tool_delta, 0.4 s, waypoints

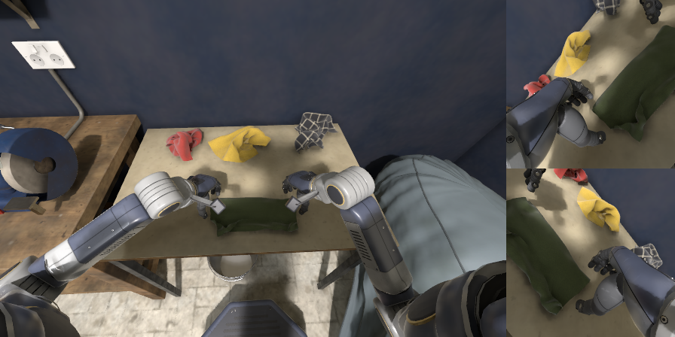R 125 529 319, 0 100 -1, -40 1 92, 66, tips 15 6 124, 21 87 126, 4 87 126, -13 87 122, -28 89 109. L -127 528 308, 0 100 0, -29 0 -96, 66, tips 15 -6 124, 21 -87 126, 4 -87 125, -13 -88 121, -27 -88 109. Base. Head -3 50. Camera 1402, 0 77 64, 100 0 0

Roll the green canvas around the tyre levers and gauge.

R491520493500500540499t500500500i500500500m500500500r500500500l500500500 L487478493500500460499t500500500i500500500m500500500r500500500l500499500 B500500500
